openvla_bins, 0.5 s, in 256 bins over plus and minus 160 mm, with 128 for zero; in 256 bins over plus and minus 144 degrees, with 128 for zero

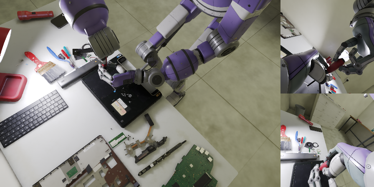R -139 -135 765, -8 48 87, -10 -87 48, 15, tips 15 32 123, 23 63 125, 6 62 124, -10 40 65. L -152 -113 812, -80 -56 24, 60 -67 45, 10, tips 16 -30 125, 21 -54 126, 4 -55 125, -10 -34 99. Base. Camera 788, 8 -45 -89

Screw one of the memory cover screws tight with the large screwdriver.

128 130 132 128 128 128 1 130 143 119 127 117 123 127 120 124 128 129 125 128 128 128 128 128 128 26 128 128 128 128 128 128 128 128 128 128 128 128 128 128 128
